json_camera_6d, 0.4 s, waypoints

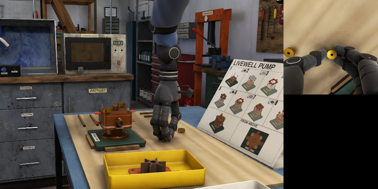R 86 128 1087, 0 99 16, -57 13 -81, 16, tips 0 -20 177, 15 18 178, -15 19 178. Base. Camera 331, 1 -99 -16
{"arm": {"position": [0.086, 0.128, 1.087], "rotation": [0.822, 0.095, -0.562, -0.570, 0.134, -0.811], "gripper": 0.016, "thumb": [0.000, -0.020, 0.177], "index": [0.015, 0.018, 0.178], "middle": [-0.015, 0.019, 0.178]}, "base": [0.000, 0.000, 0.000]}

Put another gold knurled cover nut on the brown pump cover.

{"arm": {"position": [0.085, 0.123, 1.085], "rotation": [0.822, 0.094, -0.562, -0.569, 0.130, -0.812], "gripper": 0.011, "thumb": [0.000, -0.017, 0.176], "index": [0.015, 0.016, 0.177], "middle": [-0.015, 0.017, 0.177]}, "base": [0.000, 0.000, 0.000]}
